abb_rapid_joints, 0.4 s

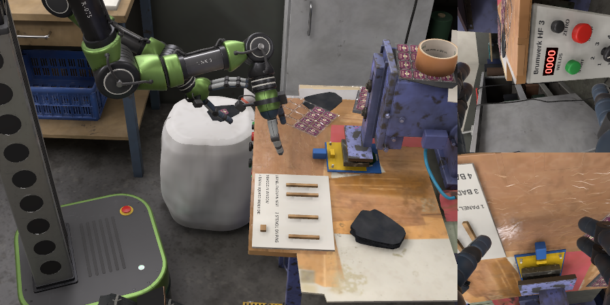R joints 0 5 90 -39 -93 -68, 538 -294 88, 28 -3 -96, 32 94 7, 92, tips 0 -55 145, 12 54 147, -12 54 147. L joints -31 -5 71 -9 -35 17, 514 -2 -5, 89 -34 -32, -30 11 -95, 126, tips 0 73 146, 12 -74 147, -12 -74 147. Torso joints 693. Base. Camera 45 -1465 1110, 22 73 -65, 95 -30 -1
T_ROB_R: MoveAbsJ [0.0,5.3,89.7,-39.0,-93.3,-67.6], vmax, fine, tool0;
T_ROB_R: g_MoveTo 92.3;
T_ROB_R: Set_thumb [0.0,-55.2,145.0];
T_ROB_R: Set_index [11.5,54.3,146.6];
T_ROB_R: Set_middle [-11.5,54.2,146.5];
T_ROB_L: MoveAbsJ [-31.2,-5.3,71.0,-9.5,-34.7,16.9], vmax, fine, tool0;
T_ROB_L: g_MoveTo 126.1;
T_ROB_L: Set_thumb [0.0,73.5,146.3];
T_ROB_L: Set_index [11.5,-74.0,146.6];
T_ROB_L: Set_middle [-11.5,-74.0,146.6];
Set_torso [692.5];
Set_base [0.0,0.0,0.0];

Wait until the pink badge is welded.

T_ROB_R: MoveAbsJ [0.0,5.4,89.6,-39.0,-93.3,-67.6], vmax, fine, tool0;
T_ROB_R: g_MoveTo 92.9;
T_ROB_R: Set_thumb [0.0,-55.5,145.0];
T_ROB_R: Set_index [11.5,54.7,146.6];
T_ROB_R: Set_middle [-11.5,54.6,146.5];
T_ROB_L: MoveAbsJ [-31.9,-8.9,75.2,-10.0,-35.2,17.8], vmax, fine, tool0;
T_ROB_L: Set_thumb [0.0,74.2,146.2];
T_ROB_L: Set_index [11.5,-74.1,146.5];
T_ROB_L: Set_middle [-11.5,-74.1,146.5];
